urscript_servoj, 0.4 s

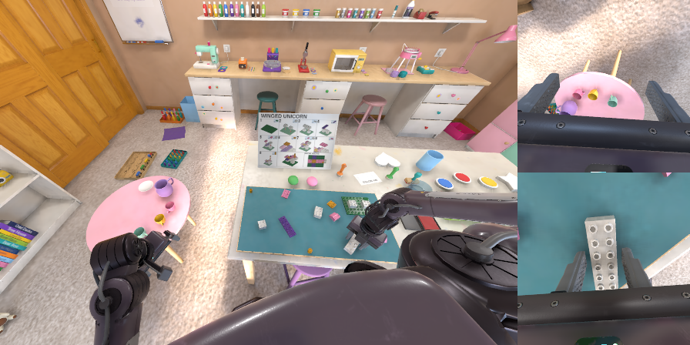R joints 63 101 -113 109 -41 -10 -18, 217 -485 30, 0 0 -100, -93 -36 0, 44. L joints -16 7 -11 131 12 -98 37, 395 185 157, 27 -3 -96, -56 81 -18, 110. Torso joints 781. Base. Head -22 48. Camera 126 -32 730, 62 -25 -74, -38 -93 0
servoj([1.0985, 1.7566, -1.9789, 1.9030, -0.7085, -0.1684, -0.3226]) # right
rq_move(152) # right
servoj([-0.2791, 0.1141, -0.1845, 2.2888, 0.2048, -1.7167, 0.6387]) # left
rq_move(0) # left
set_torso([0.781])
set_base([0.000, 0.000, 0.0000])
set_head([-0.3864, 0.8377])

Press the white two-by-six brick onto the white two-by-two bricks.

servoj([1.0966, 1.7572, -1.9804, 1.9038, -0.7023, -0.1697, -0.3239]) # right
rq_move(238) # right
set_base([0.000, 0.000, -0.0001])
set_head([-0.3880, 0.8390])
